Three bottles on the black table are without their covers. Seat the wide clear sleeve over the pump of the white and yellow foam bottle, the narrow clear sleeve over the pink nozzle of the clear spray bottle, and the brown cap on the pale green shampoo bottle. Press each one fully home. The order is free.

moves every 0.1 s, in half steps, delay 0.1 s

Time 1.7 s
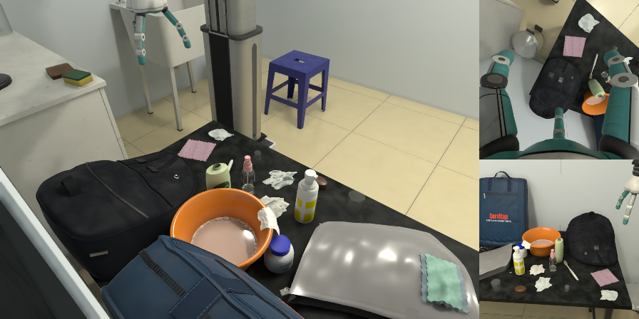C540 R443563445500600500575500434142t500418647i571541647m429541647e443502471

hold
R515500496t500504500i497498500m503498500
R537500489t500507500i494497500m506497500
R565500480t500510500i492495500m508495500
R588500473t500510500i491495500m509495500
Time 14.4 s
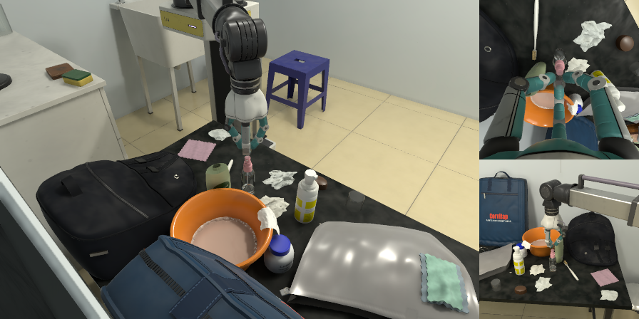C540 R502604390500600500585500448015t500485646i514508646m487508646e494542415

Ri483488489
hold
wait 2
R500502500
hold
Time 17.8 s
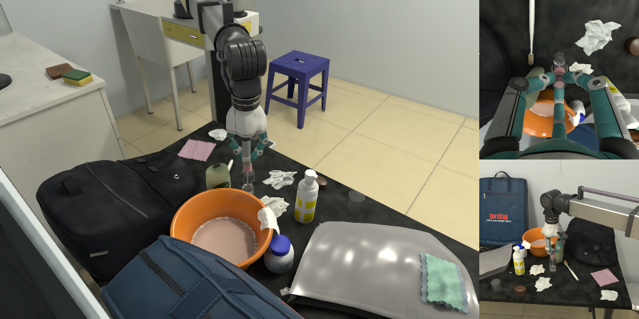C540 R502613390500600500585500448015t500485646i514507645m487508646e494552415

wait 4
Rt500512494i484491491m516491491
Rt500505498i493496497m507496497
R500500500500498500500t500499500i500500501m501500500
Ri501500500m499500500
hold
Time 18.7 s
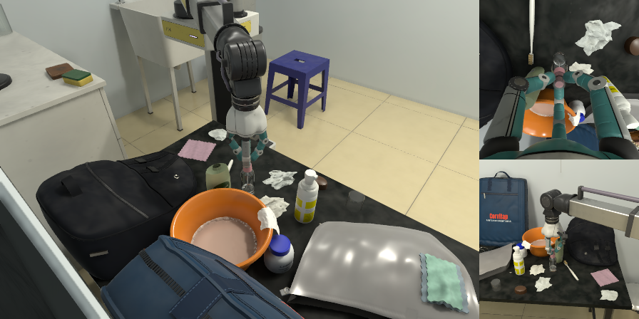C540 R502613390500600500585500448016t500484646i515508646m486508646e494552415

Rt500499499i500500499m500500499
Rt500498500i502501500m499501500
Rt500494500i505503500m495503500
Ri506504500m494504500
Ri504503500
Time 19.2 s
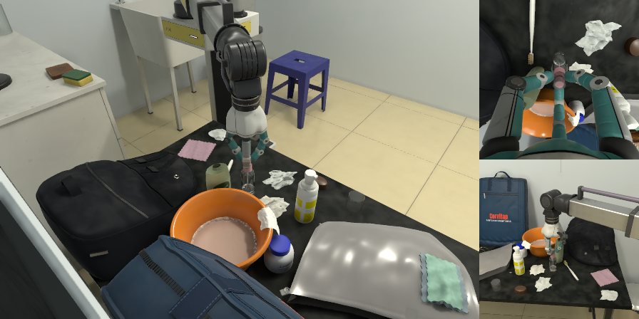C540 R502613390500600500586500448023t500480646i517509646m484509646e494552415

Rt500498501m498501501
R500494500i500500501
R500482500e500482500
R500464500e500466500
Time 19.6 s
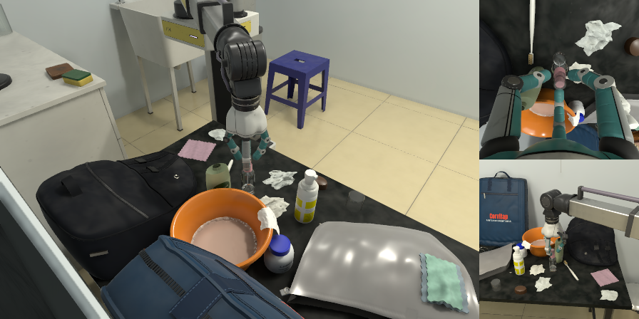C540 R502613390500600500586500448032t500476647i521512646m479512647e494551415

R500450500e500454500
R500446500e500450500
R500454500e500454500
R500468500e500468500
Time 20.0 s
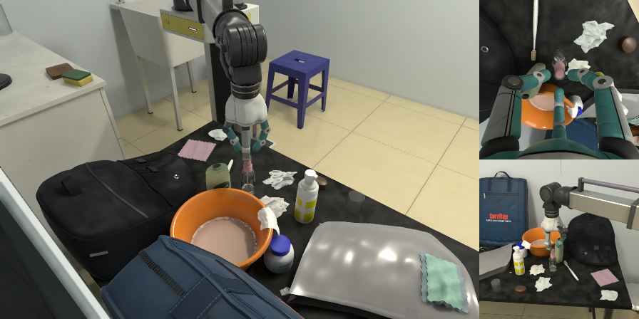C540 R502605390500600500586500448032t500476647i521512647m479512647e494543415

hold
hold
hold
R522500496500492500500t500498500i502501500m498502500
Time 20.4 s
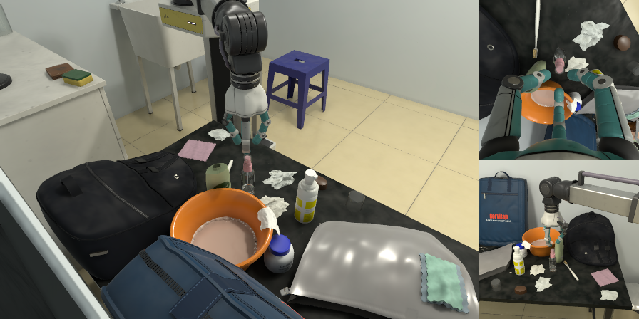C540 R502601390500600500586500448032t500476647i521512647m479512647e494539415

R548500490499484498500t500494500i505503500m495503500
R581500483497476500500t500491500i508505500m492505500
R598500480497472500500m493504500
R610500478497468500500t500496500
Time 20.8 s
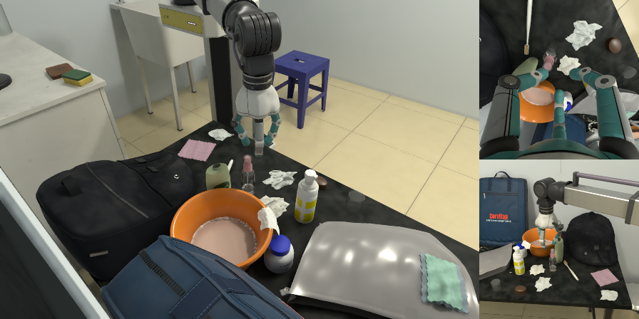C540 R510601389500600499590499457042t500470647i525514647m475515647e502539413

R610500478497466500500
R610500478496466501500
R610500478496468501500
R610500475497468500500
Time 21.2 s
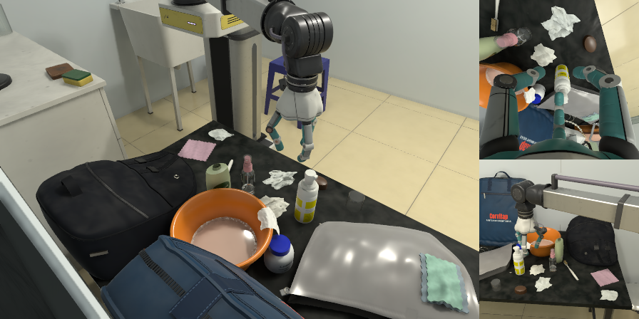C540 R532601384500600497598499478051t500466647i529517647m471517647e522539409

R608500477497468500500
R610500478496466498500
R605500479496468501500
R589500481496474501500
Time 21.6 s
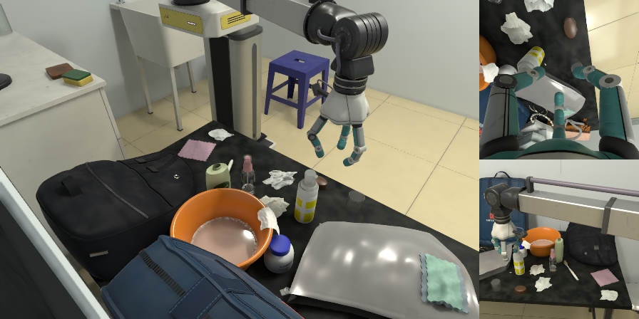C540 R555601380501600495600499501052t500466647i529517647m471517647e542539405

R569500484497480500500
R537498492499488498500
hold
hold
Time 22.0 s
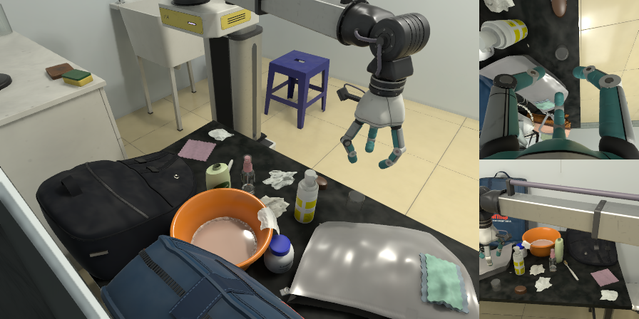C540 R569601376502600493599500516052t500466647i529517647m470517647e555539402

hold
hold
R500502500
R500514500e501514502
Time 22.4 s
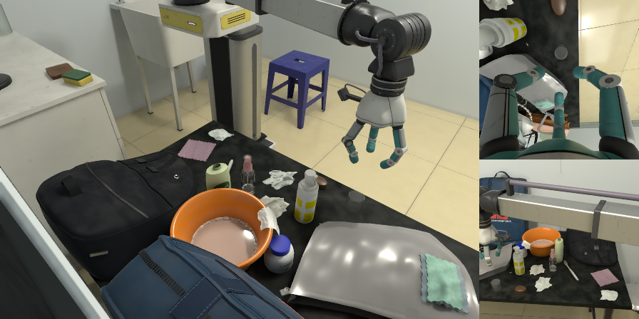C540 R569601376502600493599499516052t500466647i529517647m470517647e554539402

R500530500e501530502
R500546500e500542500
R500558500e502548499
R498562501e502548499
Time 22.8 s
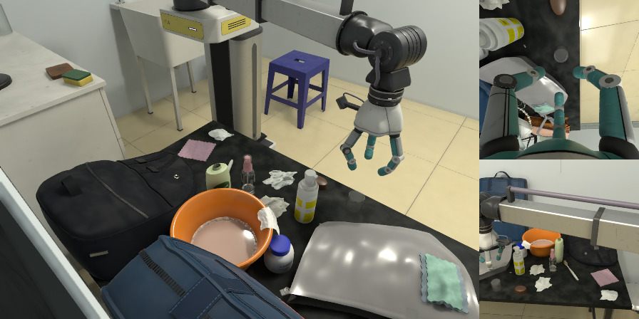C540 R569607376502600493599499516052t500466647i529517647m470517647e555545402

R500560500e500548500
R500562500e500548500
R500560500e500548500
R500560500e501548502
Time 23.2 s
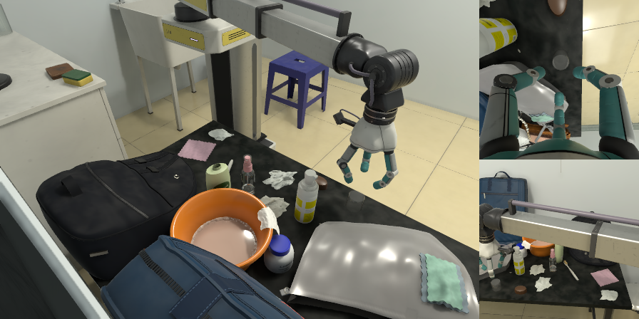C540 R569617376502600494599499516052t500466647i529517647m470517647e555555402

R500556500e501548502
R500548500e500548503
R498530501e500532503
hold
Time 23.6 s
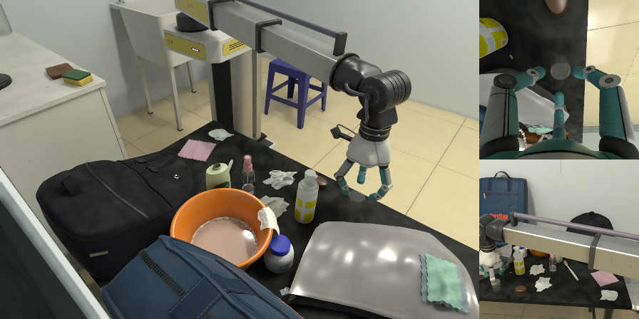C540 R569627376502600493599499516052t500466647i529517647m470517647e555565402

hold
R500498500
hold
hold
R500500503
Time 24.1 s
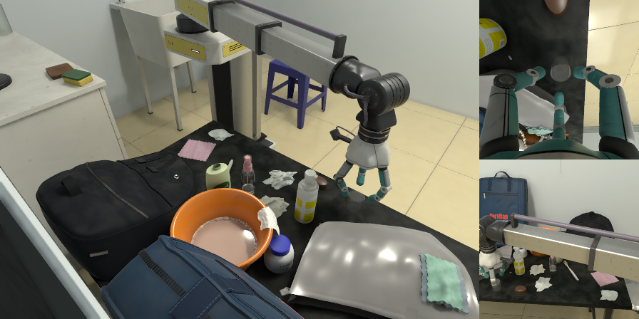C540 R569627377502600493599499516052t500466647i529517647m470517647e555566402

R501500504
hold
R501500502
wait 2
R500506500
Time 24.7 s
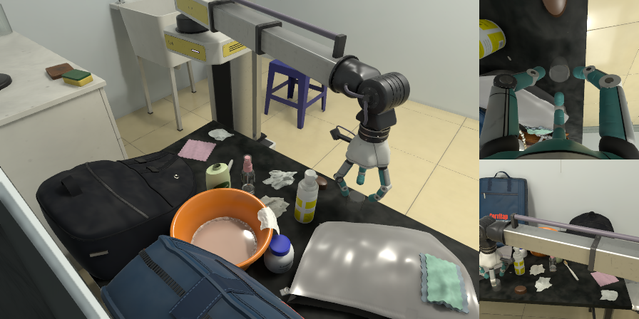C540 R569627377502600493599499516052t500466647i529517647m470517647e555566403

R500518500e501518502
R500532500e501534502
R500540500e500540500
R498536501e500538500
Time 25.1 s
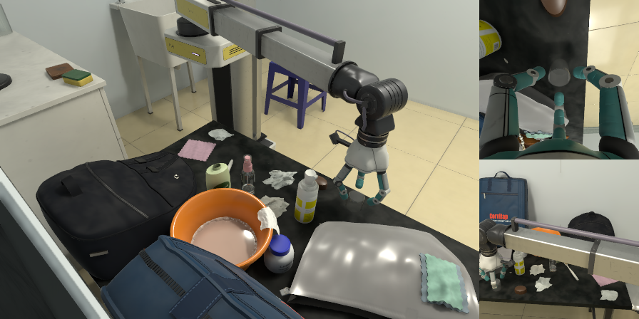C540 R570632377502600493599499516052t500466647i529517647m470517647e555569403

R498522501e500522500
hold
R500498500
hold
hold
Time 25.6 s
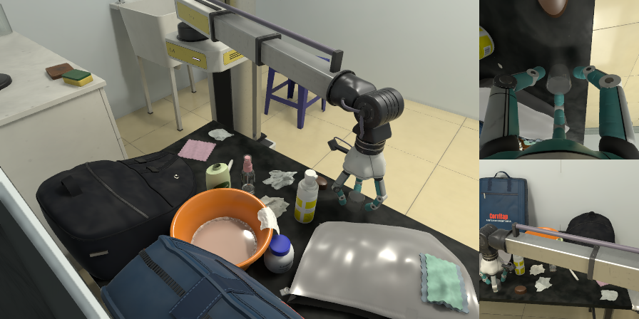C540 R569636377502600493599499516052t500466647i529517647m470517647e555574403

Rt500502500i498499500m502499500
Rt500505500i495497500m505497500
Rt500508500i493496500m507496500
Rt500507500m509495500
Rt500506500i495497500m505497500
Rm501499499
